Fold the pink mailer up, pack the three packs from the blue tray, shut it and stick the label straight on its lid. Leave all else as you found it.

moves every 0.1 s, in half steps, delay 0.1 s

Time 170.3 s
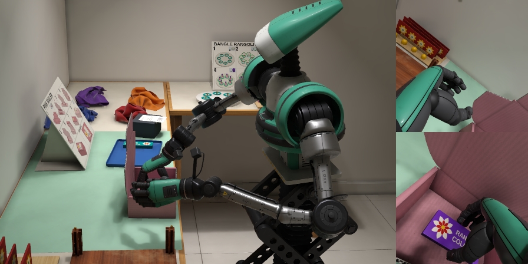C520 R467704674500600500400500498055t515500624i521570626m504570625r487569622l472565609e514663758 L465673617439526575578500563036t515479624i521428626m504428625r487427622l473426610e594676576

R522402534t500491500i500517500m500518500r500517500l500515500
R522434567t500494500i500520499m500519500r500517501l500521500e511466559
R520468594t500499500r500515500l500520498e534464587
R517492611502502498500t500503500l500513498e554462600
R518498615502506500500t500504500m500502500
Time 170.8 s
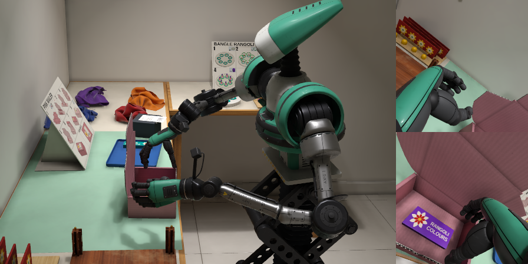C520 R471687688499600499400499498083t515493624i521591625m504590626r487590622l472590609e515656769 L465673617439526575578500563036t515479624i521428626m504428625r487427622l473426610e594676576

R518502613500522500500t500504500
R518504613500540498500t500504500
R513504612500550498500t500504500
R506504614502550498500t500504500
R491508613502550498500t500503500
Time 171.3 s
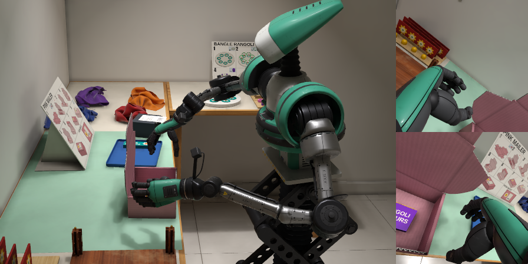C520 R474688717500600499403500525078t515499624i521592625m504591626r487592622l472593608e530646789 L465673617439526575578500563036t515479624i521428626m504428625r487427622l473426610e594676576

R478510610502550500500
R467512606502550500500
R461514606502550500500e511478512
R456514604500550500500
R456514604500550500500
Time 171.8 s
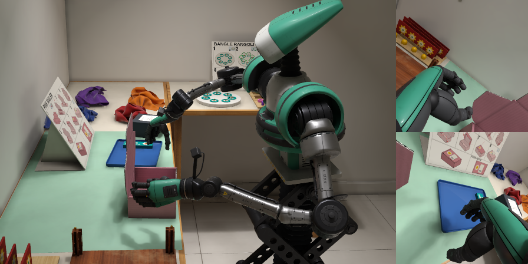C520 R466691744500600500423500564075t516501624i521592625m504591626r487592622l472593608e537638797 L465673617439526575578500563036t515479624i521428626m504428625r487427622l473426610e594676576

R456512604500550500500
R458514604502550500500
R458514604502550500500
R458514604502550500500
R456512604502550500500
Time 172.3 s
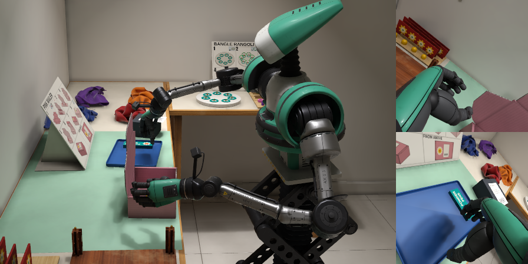C520 R454694770500600499457501590075t516501624i521592625m504591626r487592622l472593608e536639796 L465673617439526575578500563036t515479624i521428626m504428625r487427622l473426610e594676576

R456514603502550502500
R456512603502550502500e458516471
R459512598502546502500
R474506564500530502500
hold
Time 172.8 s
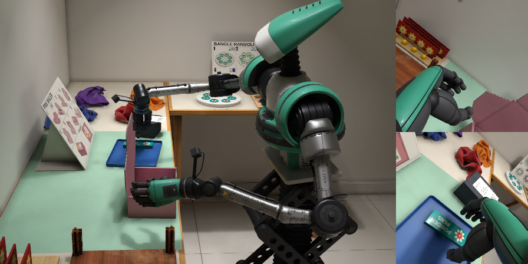C520 R443697795500600499498501600075t516501624i521592625m504591626r487592622l472593608e528643789 L465673617439526575578500563036t515479624i521428626m504428625r487427622l473426610e594676576

R498498500502502502500
R500498498
hold
R500520500t499505500i500494500m500495500r500495500l501494502
R498554500
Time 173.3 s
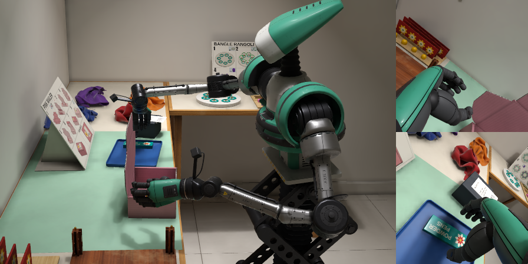C520 R442698796500600500501500600075t516502624i521592625m504591626r487592622l472593608e526644788 L465673617439526575578500563036t515479624i521428626m504428625r487427622l473426610e594676576

R498570500t500505500i500494500m500495500r500495500
R498556498t500504500m500499499l500499500
R500534498t501512500i499493500m500497499
R502526500t500502500i500499500m500499500
R502520500t500498500i500501500
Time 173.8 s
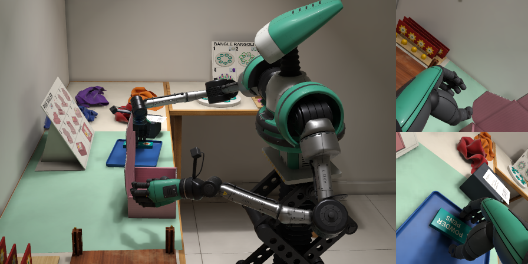C520 R442711796500600500501500600056t515512624i521582625m504585625r487586622l473588609e525648785 L465673617439526575578500563036t515479624i521428626m504428625r487427622l473426610e594676576

R500510500
Ri500502500
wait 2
Rt500505500i500494500m500495500r500495500l500495500
hold
Rt500505500r500495500l500496500
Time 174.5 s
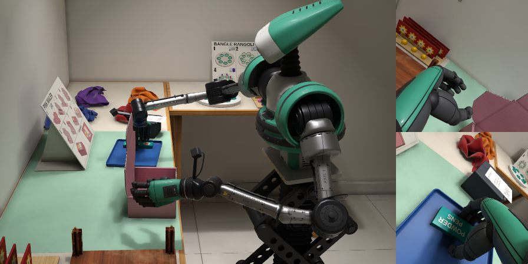C520 R442712796500600500501500600057t515510624i521582625m504583625r487584622l473585609e525649784 L465673617439526575578500563036t515479624i521428626m504428625r487427622l473426610e594676576

Rt500504500i500495500m500495500r500495500l500496500
Rt500504500i500495500m500495500r500495500l500496500
Rt500504500i500495500m500495500r500495500l500496500
Rt500504500i500495500m500495500r500495500l500496500
Rt500504500i500495500m500496500r500495500l500496500
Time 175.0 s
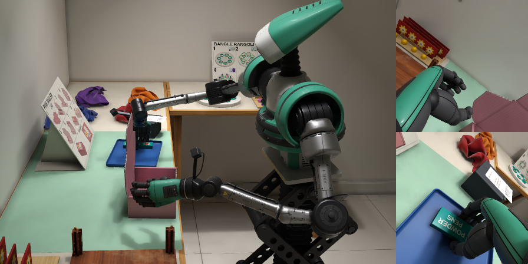C520 R442712796500600500501500600044t515516624i521575625m504576625r487576622l473579609e525649784 L465673617439526575578500563036t515479624i521428626m504428625r487427622l473426610e594676576

Rt500504500i500495500m500496500r500495500l500496500
Rt500499500i500495500m500495500r500495500l500496500
Ri500501500r500499500l500496500
Rt500507499i500498500m499500500r500499500l500495500
Rt501517497i500495499m500500499r500498499
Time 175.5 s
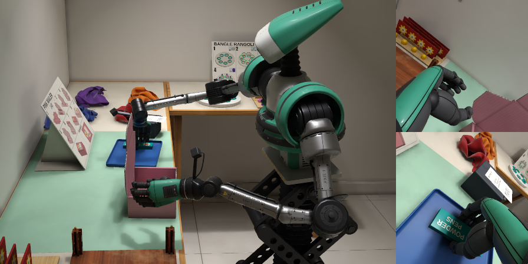C520 R442712796500600500501500600040t515516625i521572625m504570625r487571622l473572609e525649785 L465673617439526575578500563036t515479624i521428626m504428625r487427622l473426610e594676576

Rt501524495i500490498m500498499r500497499
Rt501522495i500489497m501495498r500496499
Rt500522495i499487497m500493498l500499500
hold
Rr501496499
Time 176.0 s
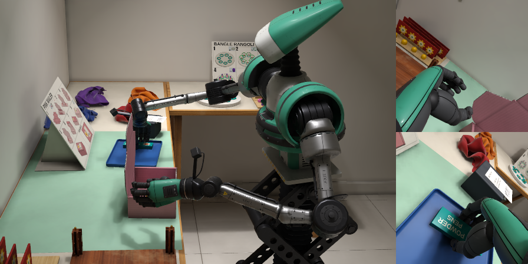C520 R442712796500600500501500600036t516520624i521572625m504571625r487571622l473569609e525649784 L465673617439526575578500563036t515479624i521428626m504428625r487427622l473426610e594676576

hold
R500494500
R500458500
R502416498500498500500
R510398479500488500500
R520410454500474498500
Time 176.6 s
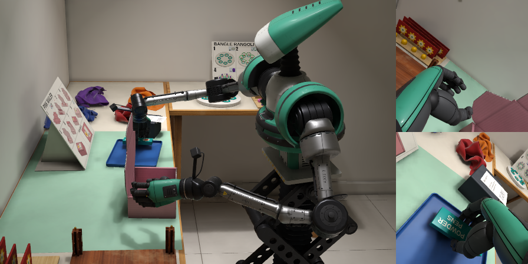C520 R442705796499600500500500600036t516520624i520571625m504571625r488570622l473568609e526647786 L465673617439526575578500563036t515479624i521428626m504428625r487427622l473426610e594676576

R530440427500460498500e537464537
R537468409500450500500
R542486398500446500500
R541490394498446498500
R541492394498444498500
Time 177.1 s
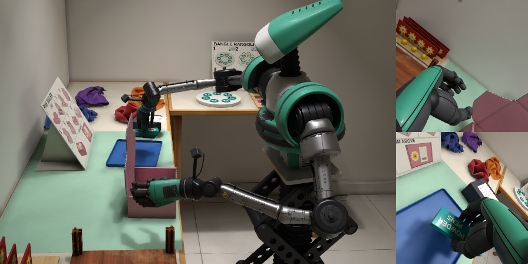C520 R450691778499600501467499594036t516520624i520571625m504571625r488570622l473568609e534639795 L465673617439526575578500563036t515479624i521428626m504428625r487427622l473426610e594676576

R542492396498444498500t499522495
R544492396500444498500
R542492396500446498500
R541492394500446500500
R541492394498444500500
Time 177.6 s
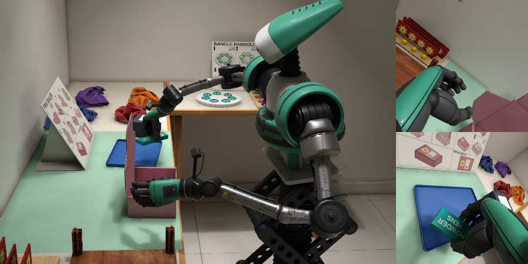C520 R461689753500600501427499569036t515520624i520571625m504571625r488570622l473568609e538636798 L465673617439526575578500563036t515479624i521428626m504428625r487427622l473426610e594676576

R541492394498444498500
R537492395498446498500e488510494
R529492393498446500500e476520483
R518492391498446500500e467532475
R505496390500450500500e454544461
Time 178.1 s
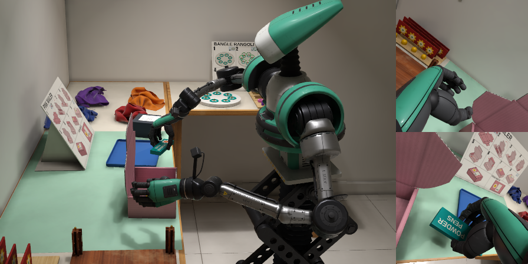C520 R472687727500600500404500527036t515520624i520571625m504571625r488570622l473568609e536639796 L465673617439526575578500563036t515479624i521428626m504428625r487427622l473426610e594676576

R493496389500456500500
R487496388500472500500
R487496388
R487496388
R487498390
